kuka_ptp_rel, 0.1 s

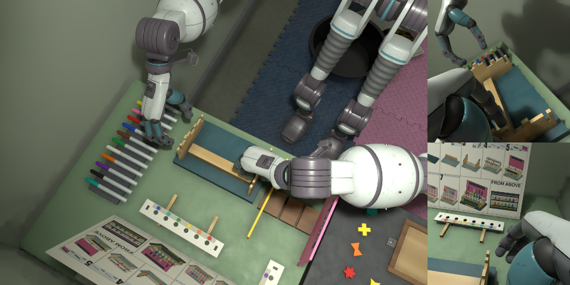R joints 22 30 3 113 45 -81 24, 617 -297 136, -8 42 -90, 99 -5 -12, 68, tips 21 14 153, 30 102 155, 6 102 154. L joints 50 23 -46 101 64 -77 -35, 594 -53 99, -2 0 -100, -8 100 0, 15, tips 22 -39 153, 30 -74 155, 6 -74 154. Torso joints 525. Camera 927 46 1147, -30 -22 -93, -57 82 -1

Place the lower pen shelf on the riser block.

R: PTP_REL {A1 2.87, A2 -0.48, A3 -2.72, A4 -1.88, A5 -2.00, A6 0.14, A7 -0.59}
R: GRIP(67.8)
L: PTP_REL {A1 0.35, A2 0.12, A3 0.23, A4 0.87, A5 -0.05, A6 -0.39, A7 0.84}
L: GRIP(35.0)
L: SET_thumb({thumb_x 0.0, thumb_y 3.7, thumb_z 0.0})
L: SET_index({index_x 0.0, index_y -3.3, index_z 0.0})
L: SET_middle({middle_x 0.0, middle_y -3.4, middle_z 0.0})
